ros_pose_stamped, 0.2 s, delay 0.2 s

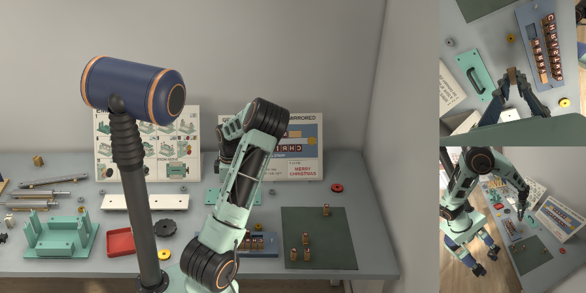R 302 390 905, 1 1 -100, -58 -81 -1, 17. Base. Camera -286 -713 2015, 37 73 -58, 88 -47 -4
pose: {position: {x: 0.3021, y: 0.3905, z: 0.9054}, orientation: {x: -0.952, y: 0.306, z: -0.003, w: 0.004}}
gripper: {position: 0.0168}
base: {forward: 0.0000, left: 0.0000, turn_left: 0.000}

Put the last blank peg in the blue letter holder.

pose: {position: {x: 0.3256, y: 0.2894, z: 0.9116}, orientation: {x: -0.962, y: 0.274, z: 0.000, w: 0.002}}
gripper: {position: 0.0090}
base: {forward: -0.0002, left: 0.0001, turn_left: 0.000}
